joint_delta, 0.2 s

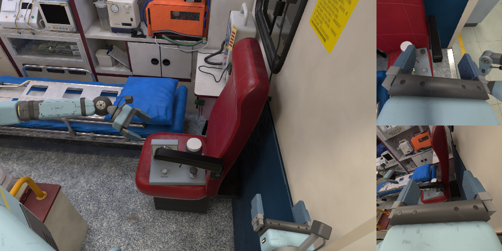R joints 16 20 -11 126 -127 51 -7, 567 -172 677, 71 70 -7, 69 -71 -12, 94. L joints 1 67 -17 113 -69 34 -59, 523 377 509, 51 -73 -45, -84 -54 -7, 94. Torso joints 354. Camera 239 -200 1205, 46 50 -73, 76 -65 3

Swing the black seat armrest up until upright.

R498500500499501498498500 L497497479483433559540500 T502
